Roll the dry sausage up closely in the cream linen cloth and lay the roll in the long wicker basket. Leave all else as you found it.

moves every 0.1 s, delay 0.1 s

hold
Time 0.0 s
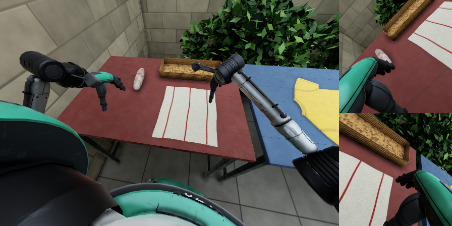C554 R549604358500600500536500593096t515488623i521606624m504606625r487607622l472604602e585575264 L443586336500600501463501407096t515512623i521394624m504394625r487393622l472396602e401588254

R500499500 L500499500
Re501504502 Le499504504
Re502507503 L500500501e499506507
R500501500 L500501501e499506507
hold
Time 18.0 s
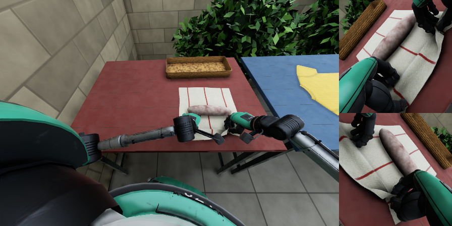C554 R565627317500600501464499593000t518547618i521561624m504559624r488560622l472561609e612575218 L522626317501600501460501408038t515483624i522427626m504432625r488434622l472433609e428595286

Rt500512495i499485495m501494498r500497500l500497500 Lt500494500i499507499m500505500r500505500l500505500
Ri500485495m501493498r500497500l500497500 Lt500494500i500505500m500505500r500505500l500505500
Rt501513494i500484495 Lt500493500i500504500m500505500r500505500l500505500
Rt501514494r500498500l500498500 L500504502t500493500i500504500m500505500r500506500l500505500
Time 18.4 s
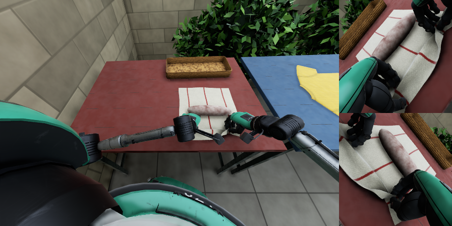C554 R565627317500600501464499593000t518547619i521560625m505558624r488556622l472558609e612575219 L522626317500600500460500408031t515481625i521434625m504437625r488440622l472438609e429595286

R501505499i499484494m500493497r500498500 Lt500492500i500505500m500505500r500506500l500505500
Rt500515493i498483494 Lt500498500i500505500m500505500r500506500l500505500
Rt500515493m500492497r500498500l500499500 Li500505500m500505500r500506500l500505500
Li500506500m500505500r500506500l500505500
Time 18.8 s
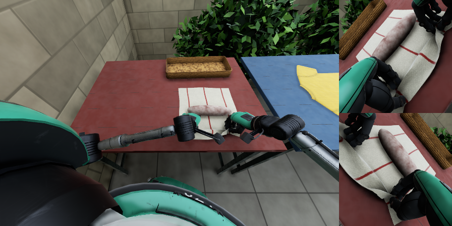C554 R565626316500600501464499593000t518546619i520560626m504557624r488554622l472556609e612575218 L522626317500600500460500408022t514478625i521438626m504444625r488448622l472445609e429595286

Rt501516493i500482493l500499500 Li500507500m500505500r500505500l500505500
Rt501517492l500499500 Li500508499m500506499l500504500
Rm500492497r500499500 Li500503499m500506500
Rl501499500 L499505499t501496500i500503499m500503500
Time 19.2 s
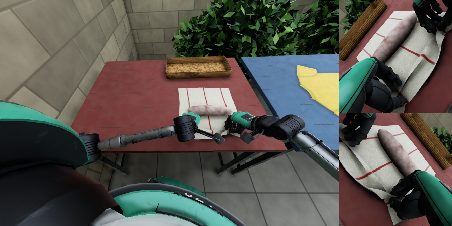C554 R565626316500600501464499593000t518547620i522560626m504557625r488553622l472555609e612575218 L522626317501600501461501408016t514477625i521443626m504451625r488453622l472451609e428595286

R500505499 Lt502481496i499509497m500502498
Ri498481493l500499500 Lt503470491i498516494m500504496
Rm501492496 Lt504465487i498518493m501507496
hold
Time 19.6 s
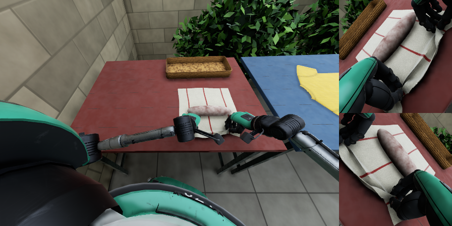C554 R565626316500600501464499593000t518546620i521560626m504556625r488552622l472554609e612575218 L522627317500600500460501408000t515464622i520450624m504452623r488453622l472451609e428595286

Rt501518491m501492496r500499500l500499500 Li501514494
Lt504474489i502515494m500508497
hold
R501501499 L500499500i500516493m500509496
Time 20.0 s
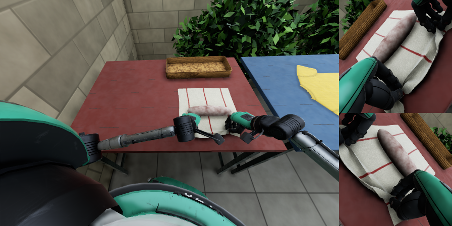C554 R565626316500600501464499593000t518546620i521560626m504556625r488552622l472553609e612575218 L522627317500600501461501408000t516463623i522451625m504453624r488453622l472451609e428595286

R501494499 L500493499t502473488
R501487500 L500486500
R501482500i499480492 L500482500t502474488i495517492
R500486500 L500486500t502474488
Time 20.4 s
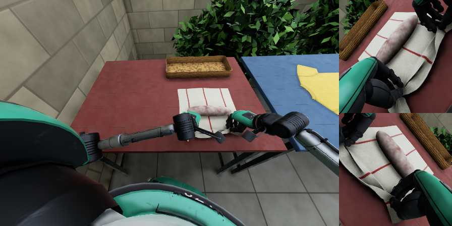C554 R565622316500600500464500593000t518546620i521560626m504556625r488551622l472553609e613574218 L522621317500600501461501408000t516461623i523450625m503455624r488453622l472451609e429595286

R499493500 L500493500i496518492
hold
Lt503475488i496519491
hold
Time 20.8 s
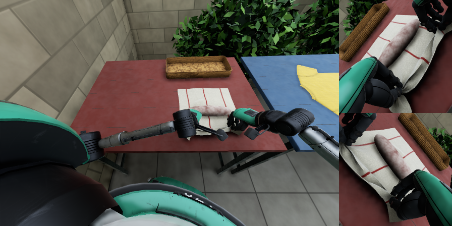C554 R565620316500600500464501593000t518546620i521560626m504556625r488551622l472553609e613573219 L522620317500600501460501408000t515459622i521448626m502453625r488453622l472451609e430595287

Li498521490
hold
hold
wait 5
R501493495 L499493495
